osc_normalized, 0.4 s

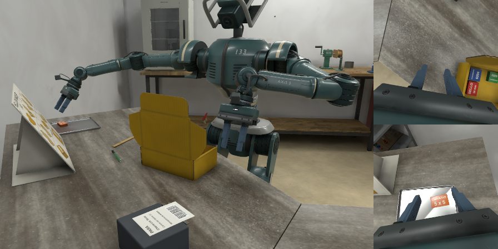R 421 -783 93, 59 -18 -79, -30 -95 -1, 72. L 506 221 131, 38 -1 -92, 0 -100 0, 40. Base. Camera 1287 605 466, -78 -55 -30, -57 82 -1

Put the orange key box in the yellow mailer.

[0.002, 0.001, -0.135, 0.000, 0.000, 0.000, -0.32, 0.000, 0.000, 0.000, 0.000, 0.000, 0.000, 0.27, 0.000, 0.000, 0.000]
